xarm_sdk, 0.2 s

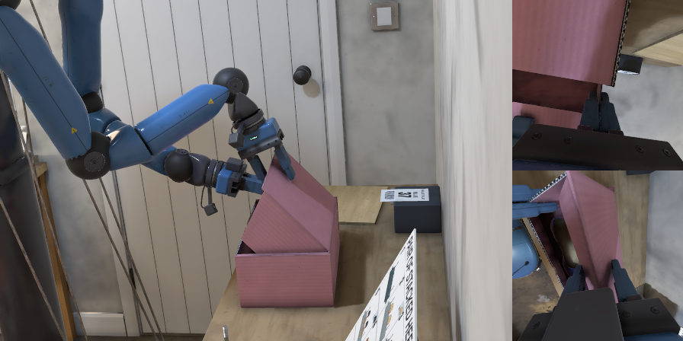R 522 18 222, 37 1 -93, 93 1 37, 47. L 481 134 152, 96 -1 -27, 1 100 1, 7. Base. Camera 817 -1494 801, -21 92 -34, 98 19 -10
right.set_servo_cartesian([521.9, 17.8, 221.8, 158.5, -0.3, 90.6])
right.set_gripper_position(421)
left.set_servo_cartesian([481.3, 133.5, 152.0, 177.9, 74.0, 177.3])
left.set_gripper_position(60)
base.move(0.0, 0.0, 0.0)

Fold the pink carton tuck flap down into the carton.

right.set_servo_cartesian([523.5, 17.7, 221.3, 158.2, -0.2, 90.5])
right.set_gripper_position(417)
left.set_servo_cartesian([480.3, 133.6, 151.1, 176.6, 74.0, 175.9])
left.set_gripper_position(178)
base.move(0.0, -0.1, 0.0)
